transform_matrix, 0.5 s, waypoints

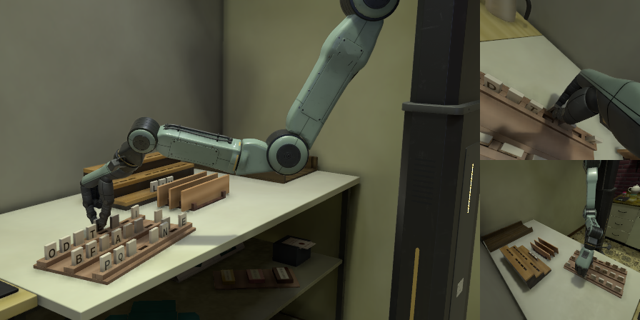R 610 375 51, 5 1 -100, 98 18 5, 0, tips 19 45 150, 21 69 151, 8 53 89, -14 48 80. Base. Camera -455 1198 477, 59 -78 -20, -80 -60 1
matrix: -0.177 0.983 0.049 0.610 0.984 0.177 0.008 0.375 0.000 0.049 -0.999 0.051; gripper: 0.000; thumb: 0.019 0.045 0.150; index: 0.021 0.069 0.151; middle: 0.008 0.053 0.089; ring: -0.014 0.048 0.080
base: 0.000 0.000 0.000

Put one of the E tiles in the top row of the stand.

matrix: -0.177 0.983 0.048 0.610 0.984 0.177 0.008 0.374 -0.001 0.049 -0.999 0.065; thumb: 0.020 0.054 0.147; index: 0.023 0.060 0.148; middle: 0.008 0.053 0.083; ring: -0.014 0.048 0.074
